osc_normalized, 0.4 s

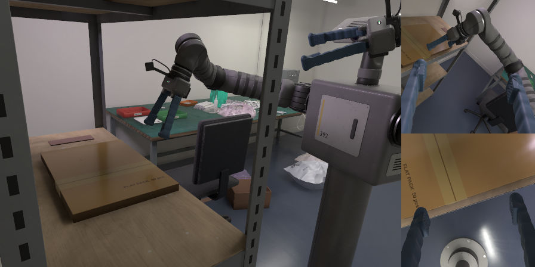R 655 -170 122, 42 3 -91, 8 -100 0, 124. L 346 82 368, 58 -76 -29, -66 -65 38, 124. Camera 851 626 370, -37 -88 -31, -92 38 5

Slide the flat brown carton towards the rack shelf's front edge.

[-0.168, -0.021, 0.027, -0.002, 0.008, -0.001, -1.00, 0.000, 0.000, 0.000, 0.000, 0.000, 0.000, -1.00]
